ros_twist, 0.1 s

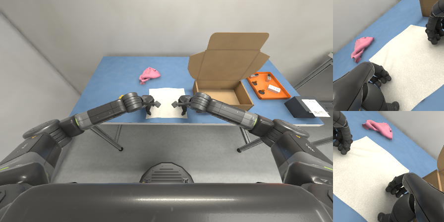R 466 -92 816, -1 10 -100, 99 15 0, 51, tips 15 14 125, 21 79 125, 4 82 125, -13 80 122, -28 82 109. L 467 94 816, -1 -10 -100, -99 15 -1, 51, tips 15 -14 124, 21 -79 125, 4 -82 126, -13 -80 122, -28 -82 109. Base. Head 0 54. Camera 83 0 1375, 55 0 -83, 0 -100 0

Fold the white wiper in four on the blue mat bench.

right_twist: {linear: {x: -0.042, y: 0.004, z: 0.000}, angular: {x: 0.00, y: 0.00, z: 0.00}}
right_gripper: {position: 0.050}
right_thumb: {thumb_x: 0.000, thumb_y: 0.000, thumb_z: 0.000}
right_index: {index_x: 0.000, index_y: 0.000, index_z: 0.000}
right_middle: {middle_x: 0.000, middle_y: 0.000, middle_z: 0.000}
right_ring: {ring_x: 0.000, ring_y: 0.000, ring_z: 0.000}
right_little: {little_x: 0.000, little_y: 0.000, little_z: 0.000}
left_twist: {linear: {x: -0.045, y: 0.008, z: -0.001}, angular: {x: 0.00, y: 0.00, z: 0.00}}
left_gripper: {position: 0.050}
left_thumb: {thumb_x: 0.000, thumb_y: 0.000, thumb_z: 0.000}
left_index: {index_x: 0.000, index_y: 0.000, index_z: 0.000}
left_middle: {middle_x: 0.001, middle_y: 0.010, middle_z: 0.000}
left_ring: {ring_x: 0.000, ring_y: 0.000, ring_z: 0.000}
left_little: {little_x: 0.000, little_y: 0.000, little_z: 0.000}
cmd_vel: {linear: {x: 0.000, y: 0.000}, angular: {z: 0.00}}
head: {pan: 0.00, tilt: 0.00}
